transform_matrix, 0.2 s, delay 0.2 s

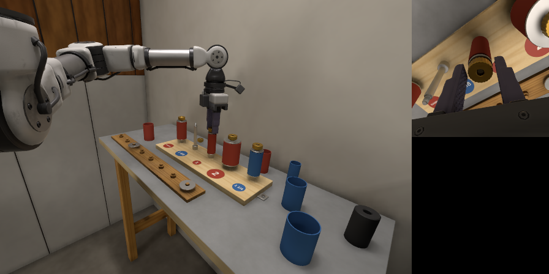R 714 -117 130, 0 0 -100, -71 -71 0, 35. Base. Camera 137 -335 327, 86 36 -35, 40 -92 4
matrix: 0.706 -0.708 0.004 0.714 -0.708 -0.706 0.000 -0.117 0.003 -0.003 -1.000 0.130; gripper: 0.035
base: 0.000 0.000 0.000

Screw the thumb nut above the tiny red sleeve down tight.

matrix: 0.997 0.075 0.003 0.714 0.075 -0.997 0.004 -0.117 0.003 -0.004 -1.000 0.130
